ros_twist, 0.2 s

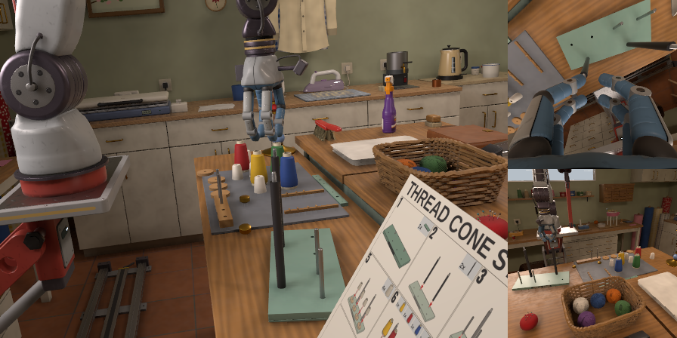R 623 -39 273, 1 -1 -100, -47 -88 1, 18, tips 18 -17 146, 18 17 146, -18 17 146, -18 -17 146. Base. Camera 486 -947 458, 11 96 -27, 99 -14 -8

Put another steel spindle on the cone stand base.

twist: {linear: {x: -0.104, y: 0.253, z: -0.013}, angular: {x: 0.04, y: 0.02, z: 0.84}}
gripper: {position: 0.018}
thumb: {thumb_x: 0.000, thumb_y: 0.000, thumb_z: 0.000}
index: {index_x: 0.000, index_y: 0.000, index_z: 0.000}
middle: {middle_x: 0.000, middle_y: 0.000, middle_z: 0.000}
ring: {ring_x: 0.000, ring_y: 0.000, ring_z: 0.000}
cmd_vel: {linear: {x: 0.000, y: 0.000}, angular: {z: 0.00}}
